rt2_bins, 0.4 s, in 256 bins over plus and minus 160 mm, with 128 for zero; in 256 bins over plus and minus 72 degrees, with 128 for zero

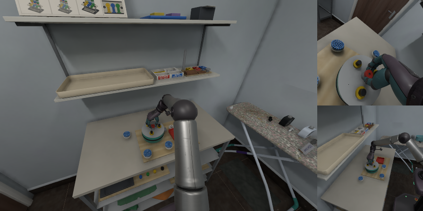R 632 -58 117, 0 -1 -100, 10 100 -1, 20, tips 17 29 124, 24 63 125, 6 65 125, -10 42 56, -22 41 51. Base. Camera 25 121 741, 77 -29 -57, -35 -94 0

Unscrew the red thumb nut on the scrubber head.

0 128 128 128 127 128 120 185 129 105 135 129 140 131 128 141 132 128 127 128 128 127 129 128 128 128
